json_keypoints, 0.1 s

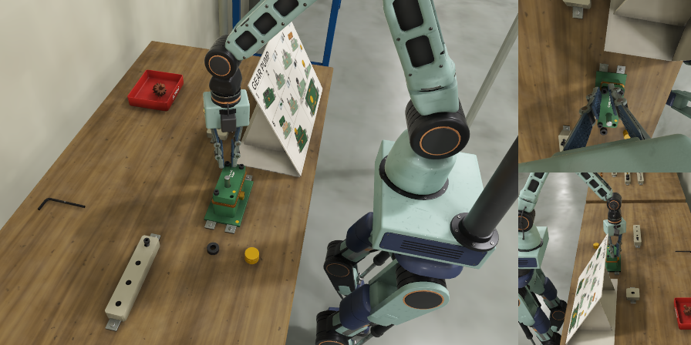R 459 -4 101, 0 0 -100, -93 -37 0, 19. Base. Camera 254 703 822, 12 -68 -72, -98 -21 3
{"arm": {"points": [458.7, -4.3, 221.1, 477.1, 2.7, 101.2, 441.3, -11.3, 101.1]}, "base": [0.0, 0.0, 0.000]}

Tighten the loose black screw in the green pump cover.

{"arm": {"points": [458.7, -4.5, 221.1, 472.2, 9.9, 101.2, 446.2, -18.5, 101.1]}, "base": [-0.1, -0.2, 0.000]}
